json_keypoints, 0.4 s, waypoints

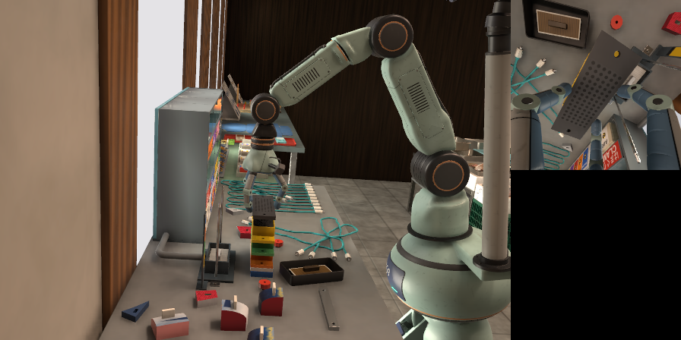R 437 19 171, 0 1 -100, 100 1 0, 73, tips 0 -48 147, 36 22 146, -36 22 146. Base. Camera 468 1254 577, -1 -97 -25, -100 0 7
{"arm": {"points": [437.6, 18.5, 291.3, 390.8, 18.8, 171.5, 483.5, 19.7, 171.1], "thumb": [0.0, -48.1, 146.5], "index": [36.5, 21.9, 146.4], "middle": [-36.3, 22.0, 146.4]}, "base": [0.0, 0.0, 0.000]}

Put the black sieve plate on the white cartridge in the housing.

{"arm": {"points": [499.1, 38.4, 349.0, 459.7, 38.8, 229.2, 537.7, 39.6, 228.9], "thumb": [0.0, -41.9, 146.6], "index": [34.0, 17.8, 145.9], "middle": [-34.1, 17.2, 146.3]}, "base": [-0.1, 0.1, 0.000]}
